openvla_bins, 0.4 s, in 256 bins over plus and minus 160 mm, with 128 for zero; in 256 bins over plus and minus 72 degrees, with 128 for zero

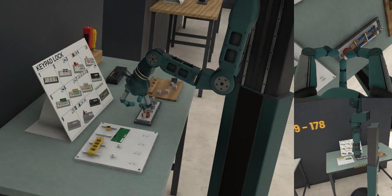R -36 29 1607, 0 72 70, 97 -17 18, 19, tips 0 -20 134, 14 8 132, -15 8 132. Base. Camera 744, 9 -91 -40

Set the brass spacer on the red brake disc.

77 150 76 121 131 130 52 128 128 128 128 128 128 128 128 128 128 128 128
